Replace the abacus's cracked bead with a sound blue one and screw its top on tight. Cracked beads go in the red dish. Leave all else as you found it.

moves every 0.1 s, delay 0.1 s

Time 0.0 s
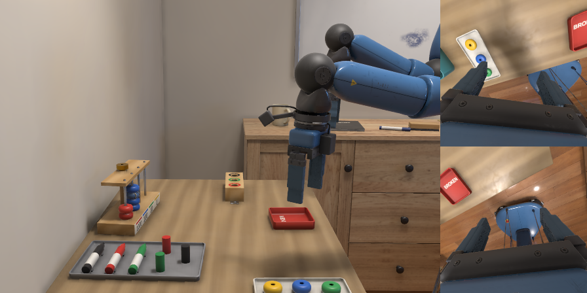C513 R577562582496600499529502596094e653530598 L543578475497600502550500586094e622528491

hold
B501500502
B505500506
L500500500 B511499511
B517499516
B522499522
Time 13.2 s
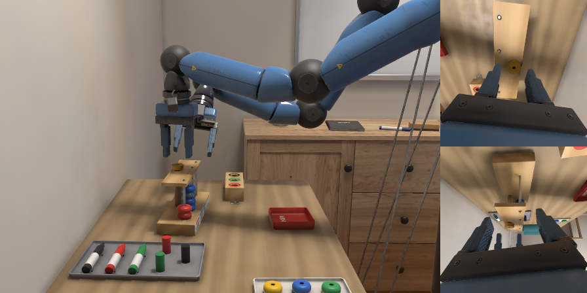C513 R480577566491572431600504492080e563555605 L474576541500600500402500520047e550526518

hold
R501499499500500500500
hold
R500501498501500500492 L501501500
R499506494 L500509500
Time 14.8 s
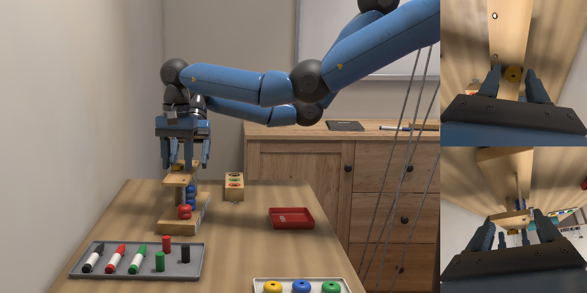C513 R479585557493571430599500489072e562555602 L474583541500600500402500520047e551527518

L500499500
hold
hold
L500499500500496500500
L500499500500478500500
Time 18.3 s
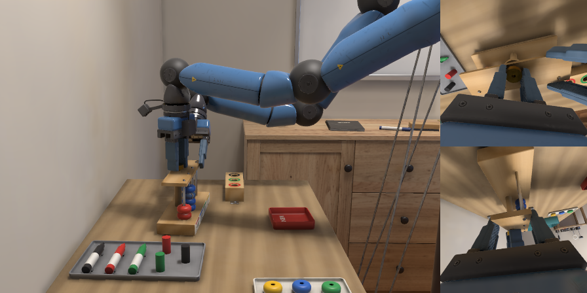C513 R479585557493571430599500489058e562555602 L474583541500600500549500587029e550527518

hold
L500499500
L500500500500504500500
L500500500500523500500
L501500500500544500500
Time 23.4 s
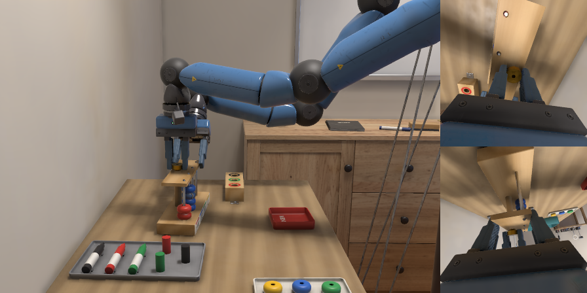C513 R479585557493571430599500489058e562555602 L474583540500600500401500484027e551527518

L500499501501445500500
L500499501501445500500
L500499501501446500500
L499499501501445500500
L499499500501445500500
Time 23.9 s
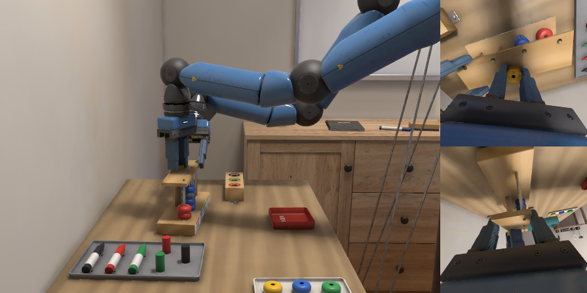C513 R479585557493571430599500489058e562555602 L474583541501600500475500403027e550527518

L499499500500445500500
L499499500500445501500
L500499500500446501500
L500499500500446501500
L499499500500445500500
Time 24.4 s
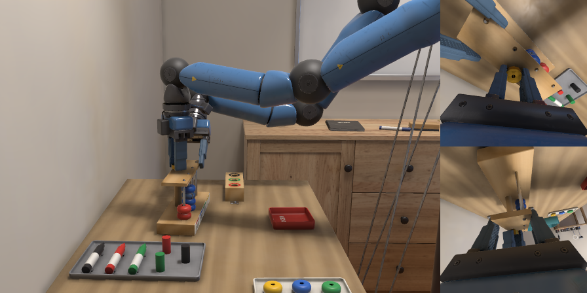C513 R479585557493571430599500489058e562555602 L474583541500600500562500422027e550527518

L499499500500445500500
L500499500500445501500
L500499500500445501500
L500499500500446500500
L500499499500445500500
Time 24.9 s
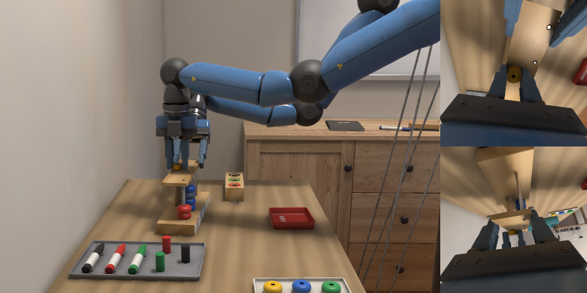C513 R479585557493571430599500489058e562555602 L474583541500600500599500514027e550527518

L500499499500445500500
L500499500500445500500
L500499500500449500500
L500499500500469500500
L501499500500489500500
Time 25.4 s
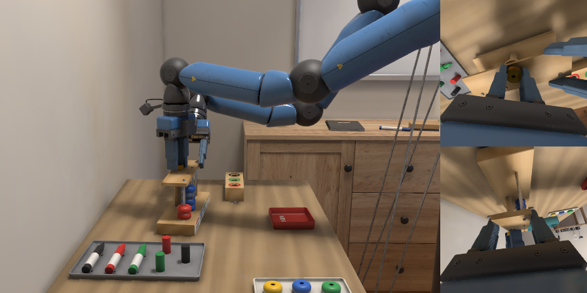C513 R479585557493571430599500489058e562555602 L474583541500600500551500586027e550527518

hold
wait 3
L500499500500500500511
hold
hold
hold
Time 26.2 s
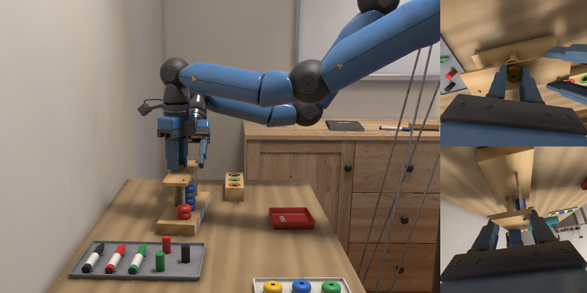C513 R479585557493571430599500489058e562555602 L474583541500600500549500587027e550527518

hold
hold
L501499500500513500500
L501499500500535500500
L500500500500549500500
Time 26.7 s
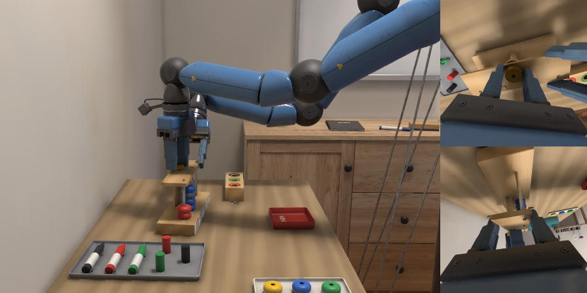C513 R479585557493571430599500489058e562555602 L474582541500600500562500579038e550527518

L500500500500554500500
L500500500500555500500
L501500500500555500500
L501499500500554500500
L500499500500554500500
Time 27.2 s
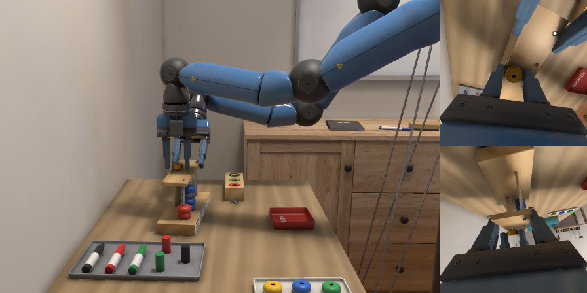C513 R479585557493571430599500489058e562555602 L474583541500600500599500488038e550527518

L500500500500555500500
L500500500500555500500
L500499500500554500500
L500499500500554500500
L500500500500555500500
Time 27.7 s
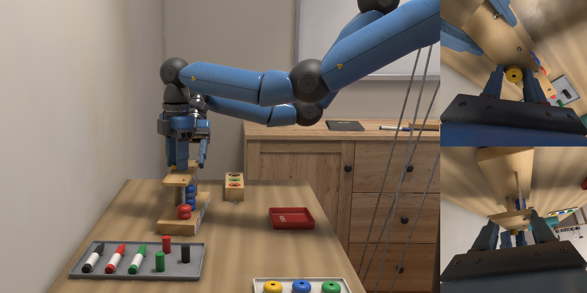C513 R479585557493571430599500489058e562555602 L474583541500600500530500405038e550526518

L501500500500555500500
L501499499500554500500
L500499500500554500500
L500500500500555500500
L500500500500555500500
